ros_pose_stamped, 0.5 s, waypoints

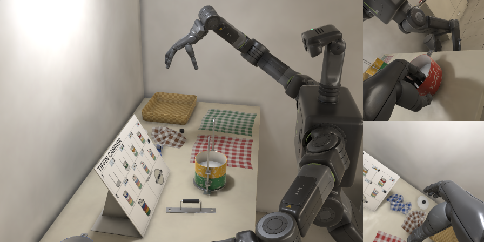R 538 -252 456, 0 0 -100, 100 0 0, 96, tips 15 -12 123, 21 106 124, 4 106 125, -13 107 122, -28 104 102. L 342 435 40, -10 -22 -97, 60 76 -24, 22, tips 15 -28 124, 21 -63 125, 4 -66 125, -13 -62 122, -27 -70 110. Base. Camera 243 1237 954, 18 -88 -44, -98 -20 0
right_pose: {position: {x: 0.5381, y: -0.2516, z: 0.4558}, orientation: {x: -0.707, y: -0.707, z: 0.000, w: 0.000}}
right_gripper: {position: 0.0960}
right_thumb: {thumb_x: 0.0149, thumb_y: -0.0120, thumb_z: 0.1231}
right_index: {index_x: 0.0211, index_y: 0.1056, index_z: 0.1242}
right_middle: {middle_x: 0.0039, middle_y: 0.1063, middle_z: 0.1253}
right_ring: {ring_x: -0.0126, ring_y: 0.1067, ring_z: 0.1216}
right_little: {little_x: -0.0282, little_y: 0.1044, little_z: 0.1022}
left_pose: {position: {x: 0.3423, y: 0.4352, z: 0.0405}, orientation: {x: -0.322, y: -0.939, z: 0.123, w: 0.012}}
left_gripper: {position: 0.0219}
left_thumb: {thumb_x: 0.0155, thumb_y: -0.0277, thumb_z: 0.1244}
left_index: {index_x: 0.0212, index_y: -0.0630, index_z: 0.1254}
left_middle: {middle_x: 0.0039, middle_y: -0.0660, middle_z: 0.1249}
left_ring: {ring_x: -0.0128, ring_y: -0.0621, ring_z: 0.1219}
left_little: {little_x: -0.0274, little_y: -0.0700, little_z: 0.1096}
base: {forward: 0.0000, left: 0.0000, turn_left: 0.000}

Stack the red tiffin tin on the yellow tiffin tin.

right_pose: {position: {x: 0.5382, y: -0.2515, z: 0.4557}, orientation: {x: -0.707, y: -0.707, z: 0.000, w: 0.000}}
left_pose: {position: {x: 0.3423, y: 0.4351, z: 0.0404}, orientation: {x: -0.322, y: -0.939, z: 0.123, w: 0.012}}
left_gripper: {position: 0.0068}
left_thumb: {thumb_x: 0.0150, thumb_y: -0.0357, thumb_z: 0.1244}
left_index: {index_x: 0.0212, index_y: -0.0531, index_z: 0.1256}
left_middle: {middle_x: 0.0039, middle_y: -0.0584, middle_z: 0.1249}
left_ring: {ring_x: -0.0129, ring_y: -0.0512, ring_z: 0.1220}
left_little: {little_x: -0.0274, little_y: -0.0588, little_z: 0.1096}
base: {forward: 0.0000, left: -0.0002, turn_left: 0.000}
